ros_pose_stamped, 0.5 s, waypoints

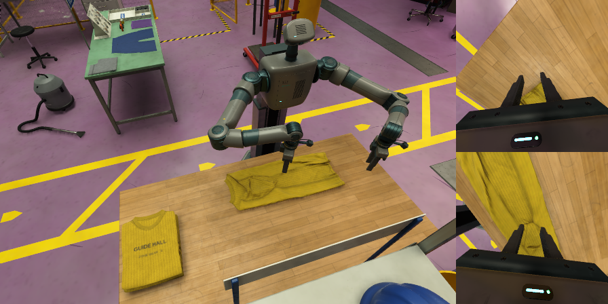R 530 -200 216, -1 0 -100, 82 -57 0, 45. L 627 260 164, -1 -1 -100, 83 -56 0, 45. Base. Camera 1207 -675 1248, -64 16 -75, 29 96 -4
right_pose: {position: {x: 0.5302, y: -0.2000, z: 0.2162}, orientation: {x: 0.885, y: 0.466, z: -0.003, w: 0.000}}
right_gripper: {position: 0.0447}
left_pose: {position: {x: 0.6272, y: 0.2603, z: 0.1642}, orientation: {x: 0.884, y: 0.467, z: -0.005, w: 0.002}}
left_gripper: {position: 0.0448}
base: {forward: 0.0000, left: 0.0000, turn_left: 0.000}

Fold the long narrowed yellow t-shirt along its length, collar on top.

right_pose: {position: {x: 0.5255, y: -0.2064, z: 0.2173}, orientation: {x: 0.885, y: 0.466, z: 0.001, w: -0.001}}
left_pose: {position: {x: 0.6225, y: 0.2543, z: 0.1689}, orientation: {x: 0.884, y: 0.467, z: -0.001, w: 0.001}}
base: {forward: 0.0011, left: 0.0015, turn_left: -0.001}
